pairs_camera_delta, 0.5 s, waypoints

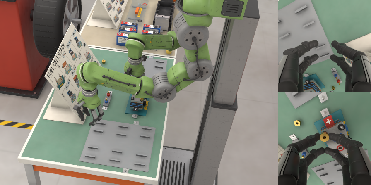R -27 -29 1817, -5 74 67, 84 40 -38, 15, tips 18 -15 146, 18 16 146, -18 6 143, -18 -7 143. L -210 110 1628, -7 74 67, -83 -42 37, 28, tips 18 22 147, 18 -22 147, -18 -22 147, -18 22 146. Base. Camera 1296, 5 -74 -67

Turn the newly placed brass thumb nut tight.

R: position x=-9 y=-10 z=+10 rotation rx=-2.5 ry=+42.0 rz=+38.1 grip=-15 thumb thumb_x=+0 thumb_y=+7 thumb_z=-3 index index_x=-1 index_y=-9 index_z=-3 middle middle_x=+0 middle_y=-1 middle_z=+0 ring ring_x=+0 ring_y=+1 ring_z=+0 | L: position x=+0 y=+0 z=+0 thumb thumb_x=+0 thumb_y=+0 thumb_z=+1 index index_x=+0 index_y=+0 index_z=+0 middle middle_x=+0 middle_y=+0 middle_z=+0 ring ring_x=+0 ring_y=+0 ring_z=+0 | base forward=+0 left=+0 turn_left=+0.0
